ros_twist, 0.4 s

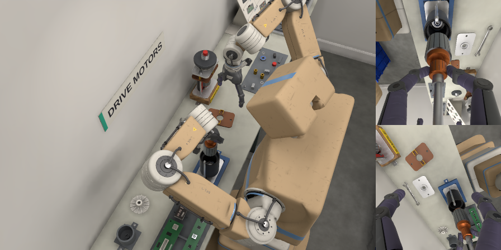R 295 -215 317, 0 0 -100, -87 49 0, 114, tips 0 -65 146, 0 66 147. L 292 -25 268, 1 -36 -93, 100 1 0, 22, tips 0 19 145, 0 -20 146. Base. Camera 22 613 1388, 28 -49 -83, -89 -44 -4

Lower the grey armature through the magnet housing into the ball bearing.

right_twist: {linear: {x: 0.000, y: 0.001, z: 0.000}, angular: {x: 0.00, y: 0.00, z: 0.00}}
right_gripper: {position: 0.114}
right_thumb: {thumb_x: 0.000, thumb_y: 0.000, thumb_z: 0.000}
right_index: {index_x: 0.000, index_y: 0.000, index_z: 0.000}
left_twist: {linear: {x: 0.002, y: 0.006, z: -0.140}, angular: {x: -0.05, y: 0.03, z: 0.00}}
left_gripper: {position: 0.007}
left_thumb: {thumb_x: 0.000, thumb_y: 0.000, thumb_z: 0.000}
left_index: {index_x: 0.000, index_y: 0.000, index_z: 0.000}
cmd_vel: {linear: {x: 0.000, y: 0.000}, angular: {z: 0.000}}
